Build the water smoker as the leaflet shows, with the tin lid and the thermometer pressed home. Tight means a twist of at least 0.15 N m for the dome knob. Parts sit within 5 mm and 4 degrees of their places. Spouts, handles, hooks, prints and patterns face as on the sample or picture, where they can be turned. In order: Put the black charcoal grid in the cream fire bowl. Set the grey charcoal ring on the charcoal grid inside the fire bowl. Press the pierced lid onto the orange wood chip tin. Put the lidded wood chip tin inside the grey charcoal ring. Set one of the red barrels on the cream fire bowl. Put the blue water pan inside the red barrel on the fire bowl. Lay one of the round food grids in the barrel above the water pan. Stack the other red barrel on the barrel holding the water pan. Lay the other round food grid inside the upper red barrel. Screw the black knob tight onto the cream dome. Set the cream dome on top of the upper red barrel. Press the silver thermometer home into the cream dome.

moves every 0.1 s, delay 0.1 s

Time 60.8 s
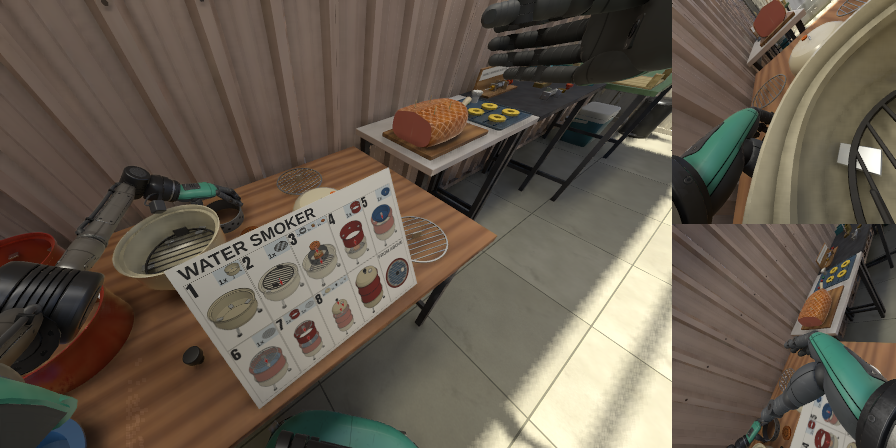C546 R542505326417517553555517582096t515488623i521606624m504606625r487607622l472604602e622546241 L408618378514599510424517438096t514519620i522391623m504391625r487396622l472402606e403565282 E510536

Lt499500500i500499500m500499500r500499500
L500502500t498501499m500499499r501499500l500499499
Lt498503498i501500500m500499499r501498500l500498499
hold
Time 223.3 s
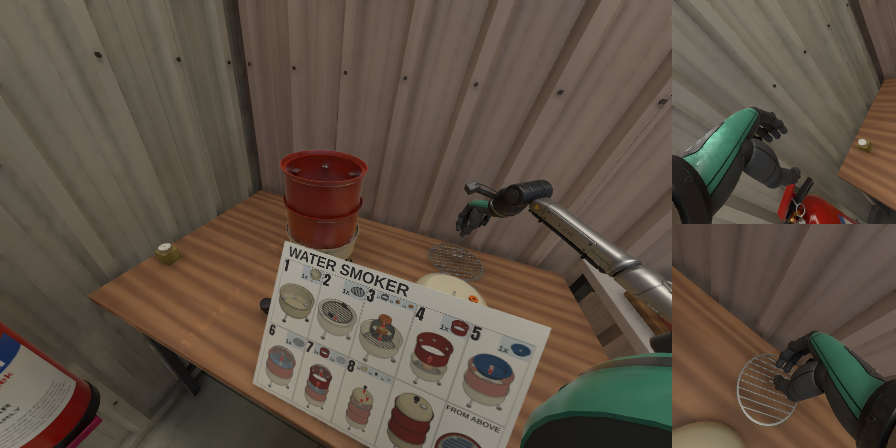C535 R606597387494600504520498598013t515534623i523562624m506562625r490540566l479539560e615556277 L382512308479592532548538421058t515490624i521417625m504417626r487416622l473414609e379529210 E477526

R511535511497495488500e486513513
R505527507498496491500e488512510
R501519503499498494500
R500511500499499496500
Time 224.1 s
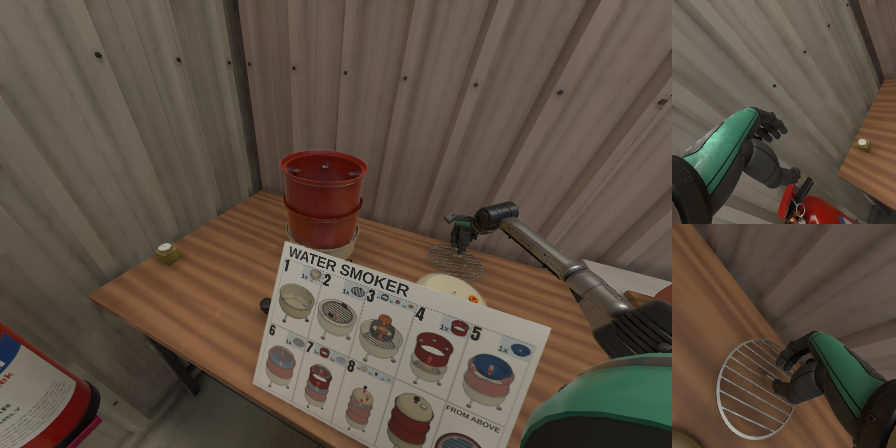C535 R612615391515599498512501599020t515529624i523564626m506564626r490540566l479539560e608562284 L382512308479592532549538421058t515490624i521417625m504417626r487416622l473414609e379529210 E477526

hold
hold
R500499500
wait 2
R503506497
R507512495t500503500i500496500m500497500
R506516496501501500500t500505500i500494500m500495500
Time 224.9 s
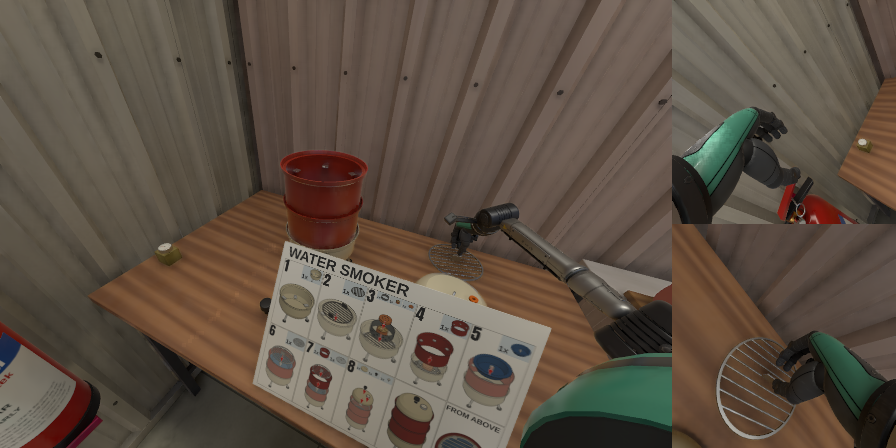C535 R612616390514599498512500599020t515529624i523564626m506564626r490540566l479539560e608562283 L382512308479592532549538421058t515490624i521417625m504417626r487416622l473414609e379529210 E477526

R503515498i500493500m500494500
R501513498t500504500i500493499m500494499
R500508499t500504500i500493499m500494499
R500504500t500504500i500494500m500495500
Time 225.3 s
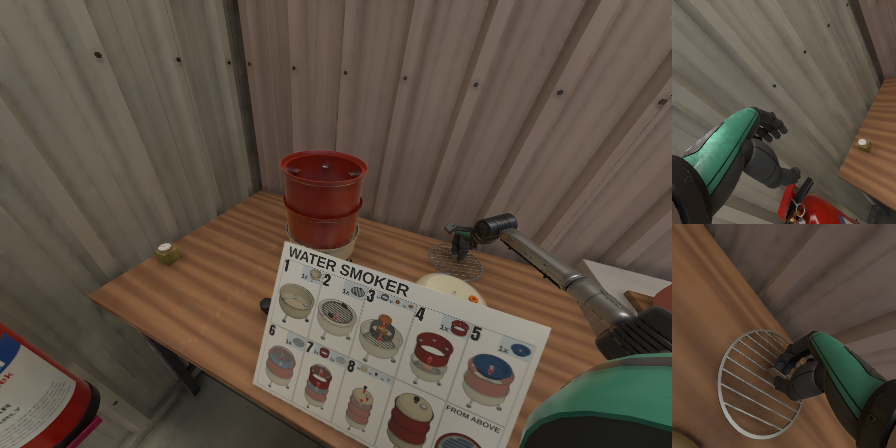C535 R614622389514599499513500599007t515535624i524556626m506557625r490540566l479539560e609564282 L382512308479592532549538421058t515490624i521417625m504417626r487416622l473414609e379529210 E477526

Rt500504500m500496500
R500500500i500497500m500496500
Rt501507498i499496498m500498499r500500499l500500499
Rt502515494i498493496m500495496r500500497l501500497
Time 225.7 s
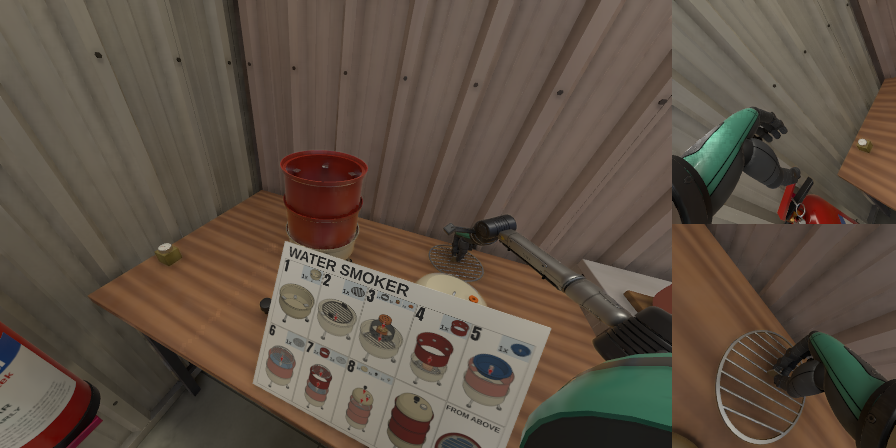C535 R614623389514599499513500599000t515537625i524552626m506552625r490540566l479539560e608564282 L382512308479592532549538421058t515490624i521417625m504417626r487416622l473414609e379529210 E477526

Rt503521491i497490495m499492495
R500499500r500500497l501500497
R500496500i497489496m499491496r500500497l501500497
R500492500r500500497
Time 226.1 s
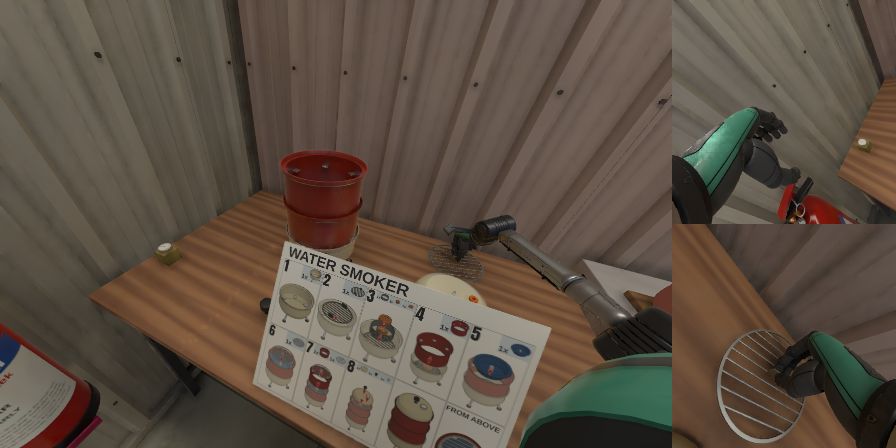C535 R614623389514599498512500599000t515540624i523552625m505552625r490540563l479539556e608564282 L382512308479592532549538421058t515490624i521417625m504417626r487416622l473414609e379529210 E477526

R500484499r500500497l500500498
R499476499t502519492r500500497l500500498
R494467497e508487497
R486462494r500501498l500501498e509486496
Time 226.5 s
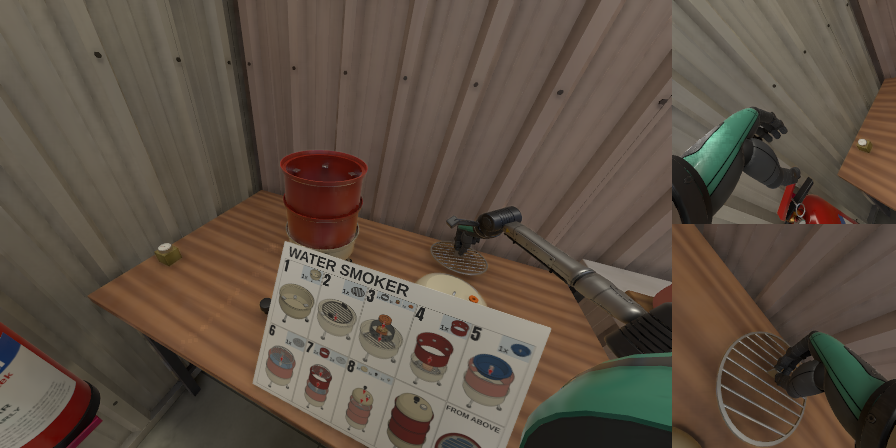C535 R613615389514599499513500599000t515540624i523552626m506552625r490540559l479539554e610561282 L382512308479592532549538421058t515490624i521417625m504417626r487416622l473414609e379529210 E477526

R477462490e510484495
R470464487e509483495
R465467485r499501499l500501499
R464469484499500500500
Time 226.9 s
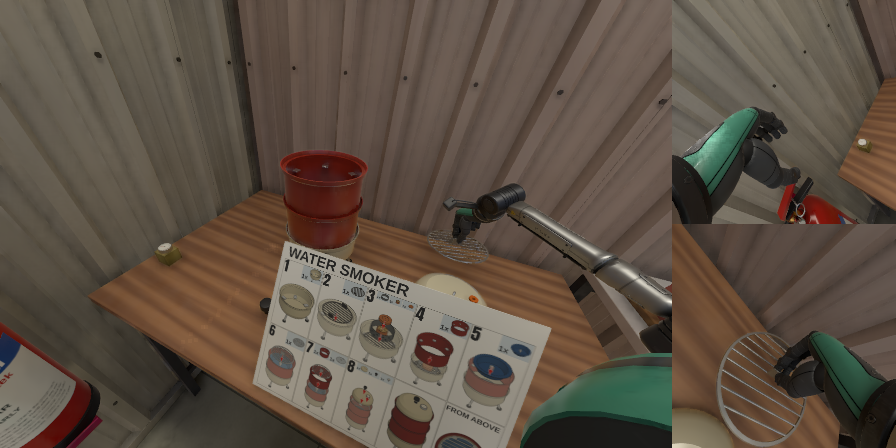C535 R602599385514599499513499599000t515540624i523552626m506552625r491541558l479540552e614555279 L382512308479592532549538421058t515490624i521417625m504417626r487416622l473414609e379529210 E477526

R464474484
R466480486r500501499l500501499e500497502
R477495491e499504501
R489508495e499505500
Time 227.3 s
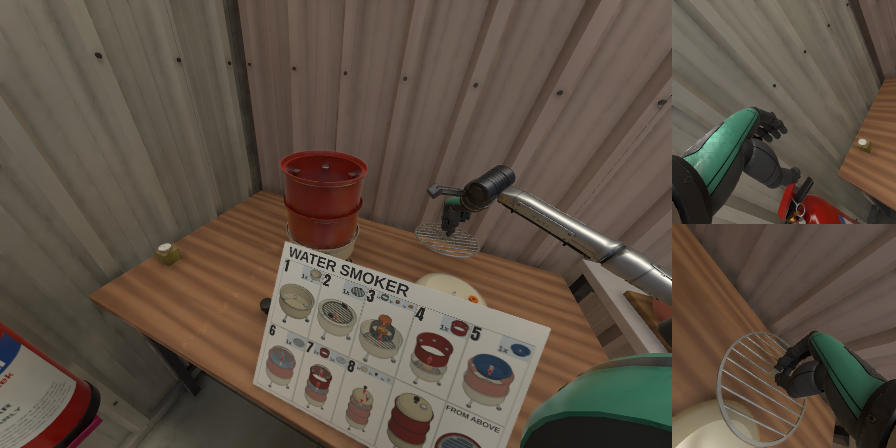C535 R587590379515599499513499599000t515540624i523552626m506552625r490542557l478541551e616550279 L382512308479592532549538421058t515490624i521417625m504417626r487416622l473414609e379529210 E477526

R496509498e499504499
hold
R500500500
hold
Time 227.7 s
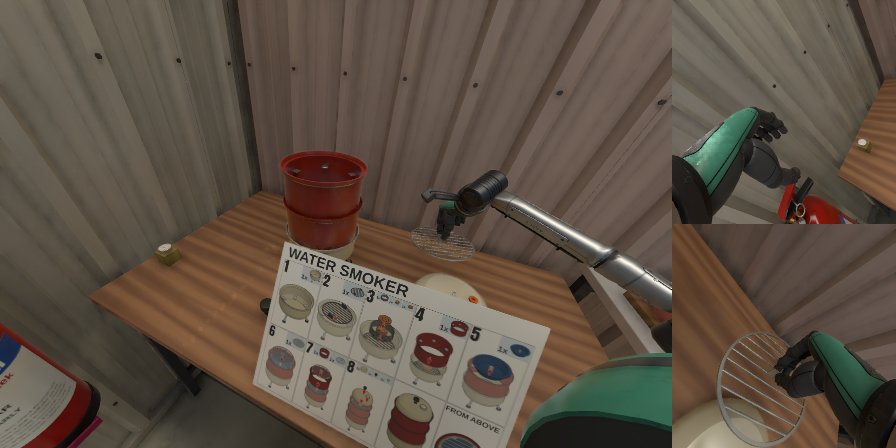C535 R585593378514599498513500599000t515540624i523552626m506552625r490542556l478542551e615552279 L382512309479592532549538421058t515490624i521417625m504417626r487416622l473414609e379529210 E477526

B500501499
B503509492
B509521480
B513531471
